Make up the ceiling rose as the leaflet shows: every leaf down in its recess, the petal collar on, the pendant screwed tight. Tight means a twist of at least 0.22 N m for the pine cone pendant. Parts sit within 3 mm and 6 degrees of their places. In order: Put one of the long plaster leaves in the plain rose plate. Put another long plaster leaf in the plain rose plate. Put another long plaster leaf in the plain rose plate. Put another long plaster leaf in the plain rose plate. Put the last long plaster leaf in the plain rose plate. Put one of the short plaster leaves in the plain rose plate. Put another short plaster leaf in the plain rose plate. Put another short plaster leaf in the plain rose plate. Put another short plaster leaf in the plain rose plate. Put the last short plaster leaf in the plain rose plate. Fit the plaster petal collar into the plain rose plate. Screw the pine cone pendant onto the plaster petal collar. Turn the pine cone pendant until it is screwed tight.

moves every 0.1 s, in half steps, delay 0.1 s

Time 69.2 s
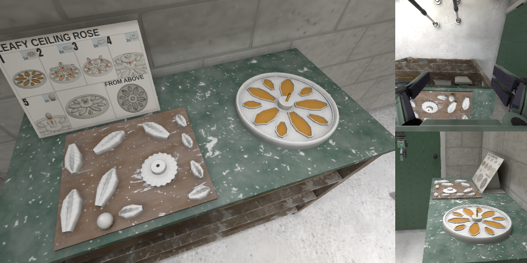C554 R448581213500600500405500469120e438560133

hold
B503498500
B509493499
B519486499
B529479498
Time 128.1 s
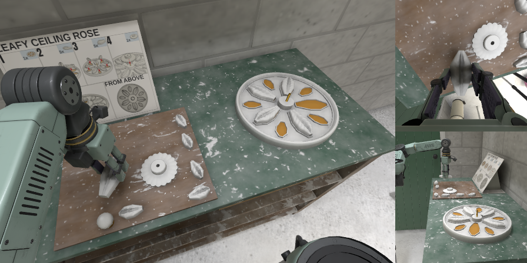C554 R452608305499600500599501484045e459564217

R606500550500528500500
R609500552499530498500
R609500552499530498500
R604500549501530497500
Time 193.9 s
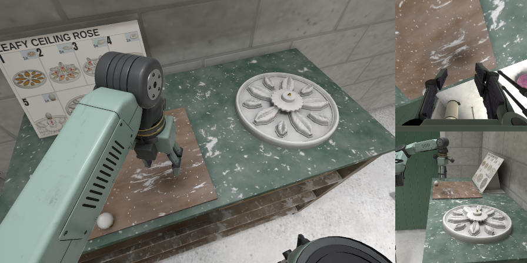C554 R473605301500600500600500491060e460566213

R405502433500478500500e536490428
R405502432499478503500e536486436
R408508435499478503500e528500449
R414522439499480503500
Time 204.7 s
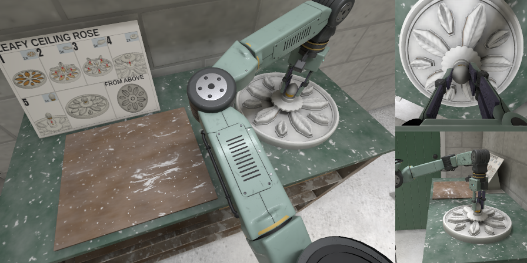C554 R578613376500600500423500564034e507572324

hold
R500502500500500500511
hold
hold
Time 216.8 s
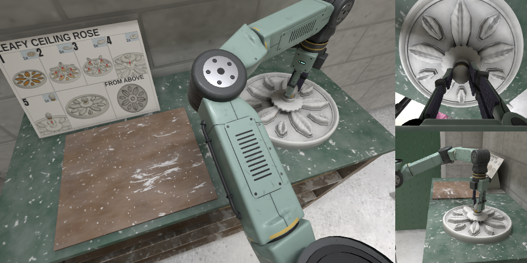C554 R578613376500600500569500572034e508561320

R499500498500610500500
R499500498500612500500
R499500498500610500500
R499500498500612500500
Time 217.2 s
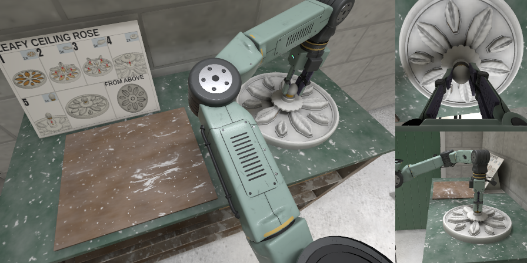C554 R578613376500600500600500491034e507567322

R499500498500612500500
R499500498500612500500
R499500498500612500500
R499500498500612500500
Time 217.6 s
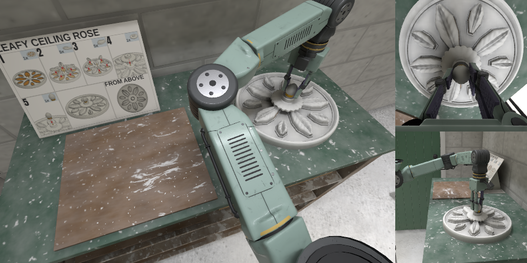C554 R578613376500600500562500422034e507570323

R499500498501610502500e500500500
R497500499501610502500e502492499
R497500499500610500500
R497500499500612500500
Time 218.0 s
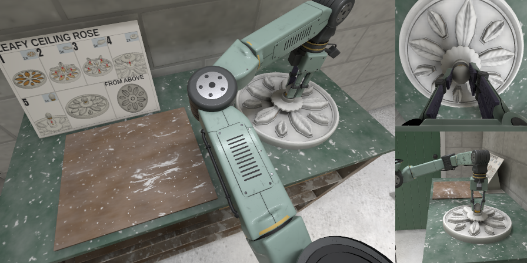C554 R578613376500600500488500401034e507571324

R497500499501612502500e501504502
R497500499501610502500e501488497
R498500501500612500500
R498500501500610500500
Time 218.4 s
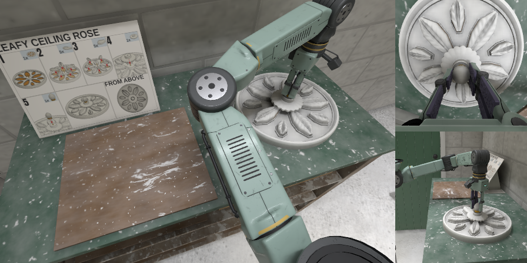C554 R578613376500600500426500433034e507571324

R498500501500610500500
R498500501500610500500e499486496
R498500501500610500500
R498500501500612500500
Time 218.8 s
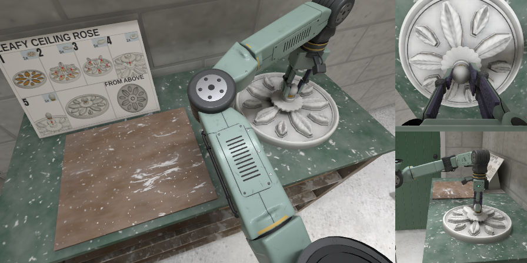C554 R578613376500600500400500506034e507572324

R498498501500604500500
R500498500500568500500
R500498500500528500500
hold
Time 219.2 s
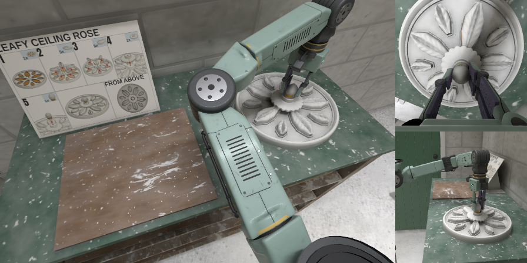C554 R578613376500600500426500567034e507573324

hold
R500498500500500500511
hold
hold
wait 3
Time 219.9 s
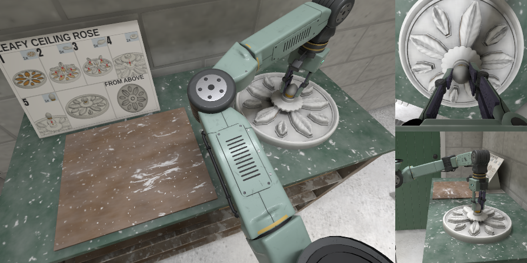C554 R578613376500600500428500569034e507573324

hold
R500502500
R500502500500496500500
R500500500500472500500
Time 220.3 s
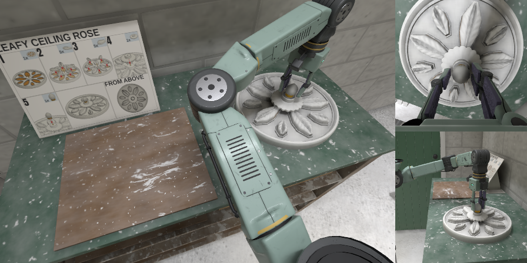C554 R578613376500600500428500569045e507573324

R500500500500446500500
R500500500500418500500
R500500500500400500500
R500500500500388500500e499474492
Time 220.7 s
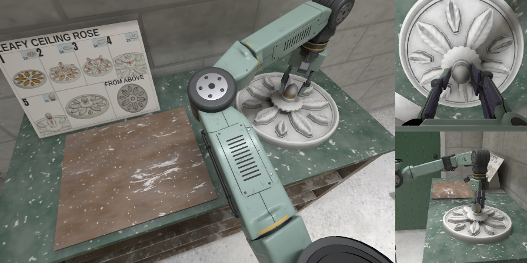C554 R578613376500600500409500541045e507571324

R500500500500390500500
R498498501500390500500
R498498501500388500500
R498500501500388500500
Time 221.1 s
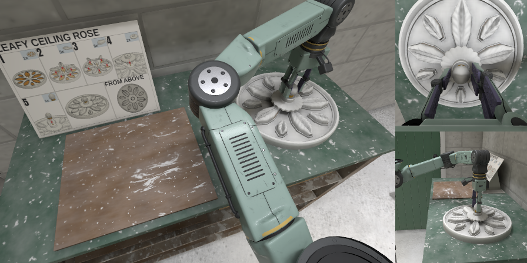C554 R578613376500600500412500453045e507565322

R500500500500390500500
R500500500500390500500
R502500499502390499500
R500500500500388500500
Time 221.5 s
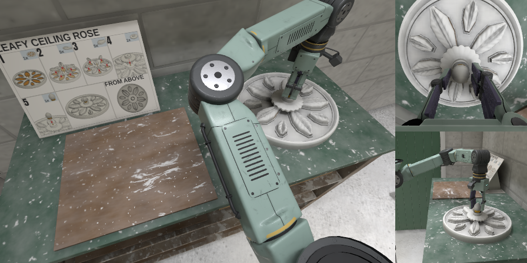C554 R578613376500600500472500404045e507561320

R500500500500388500500e500500500
R500500500500388500500
R500500500500388500500e499506503
R500498500500386500500e499506503
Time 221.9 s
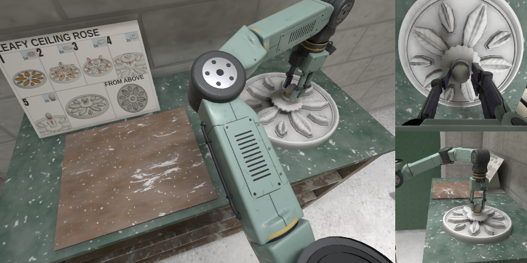C554 R578613376500600500550500413045e508560320

R500500500500388500500
R500502500500388500500e499498498
R500500500500390500500e500502500
R500500500500388500500
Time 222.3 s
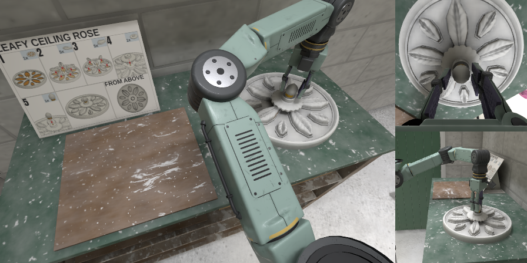C554 R578613376500600500594500466045e508560320

R500498500500390500500e500500500
R500500500500390500500e499508503
R500502500500388500500
R500500500500388500500e500498500
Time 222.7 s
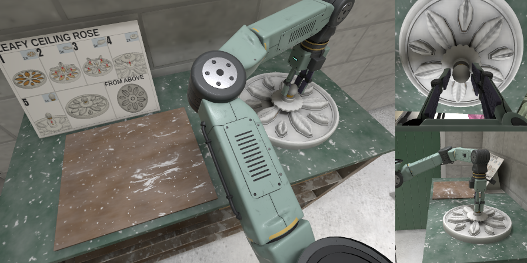C554 R578613376500600500584500554045e508560320

R499498498500398500500e499506503
R500500500500432500500
hold
hold
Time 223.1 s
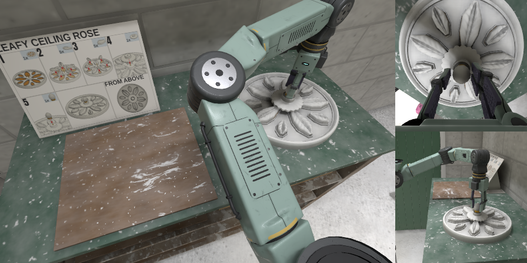C554 R578613376500600500541500591045e507561320

hold
R500500500500500500460
R500500500500500500460
R500500500500500500460
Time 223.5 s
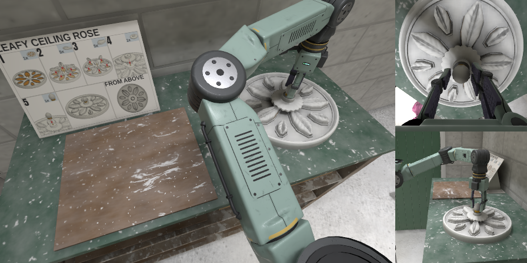C554 R578613376500600500540500592043e508560320

R500500500500500500460
hold
hold
R500500500500504500500
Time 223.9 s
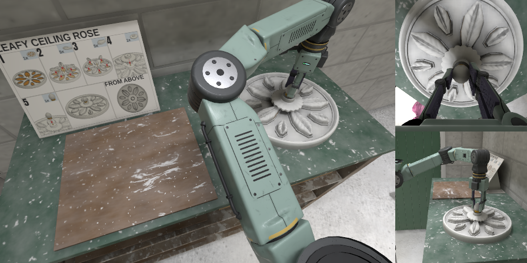C554 R578613376500600500539500592034e508560320

R500500500500528500500
R500500500500554500500
R500500500500582500500
R500500500500600500500
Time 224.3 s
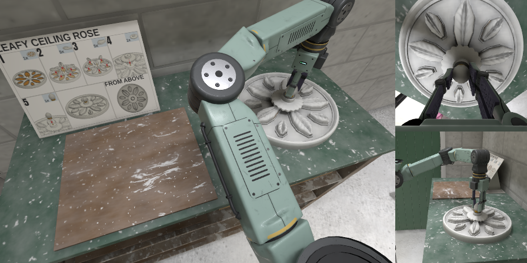C554 R578613376500600500569500573034e507562321

R500500500500610500500
R500500500500612500500
R500500500500610500500
R500500500500610500500
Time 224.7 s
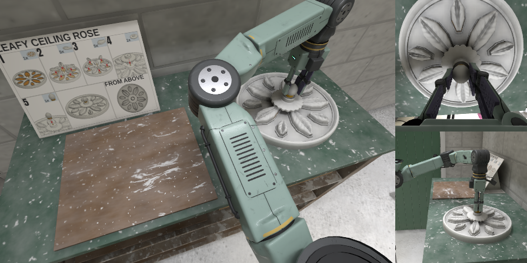C554 R578613376500600500600500503034e507567322

R500500500500614500500
R500500500500612500500
R499500498500612500500
R499500498500612500500
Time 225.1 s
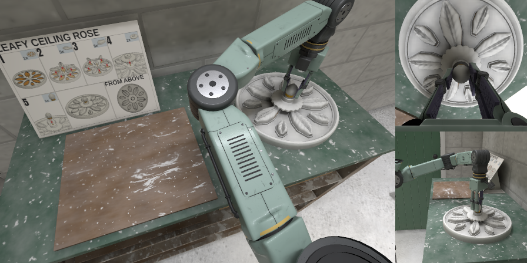C554 R578613376500600500571500430034e507570323

R499500498500612500500e500498500
R499500498500610500500
R499500498500610500500
R499500498500614500500
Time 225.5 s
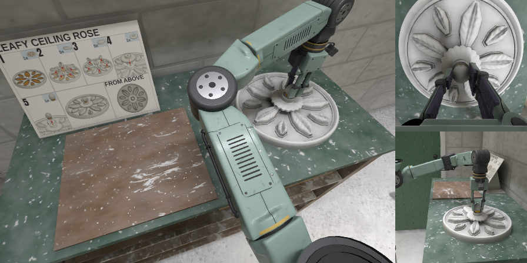C554 R578613376500600500498500400034e507571324

R499500498500612500500e499494498
R499500498500612500500e498484494
R499500498500612500500
R499500498500612500500
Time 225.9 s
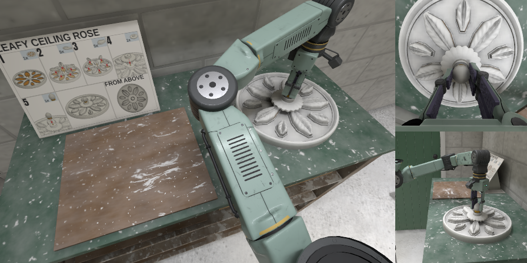C554 R578613376500600500427500432034e507571324

R499500498500612500500e498504501
R499500498500612500500e499488496
R499500498500612500500
R497500499500610500500
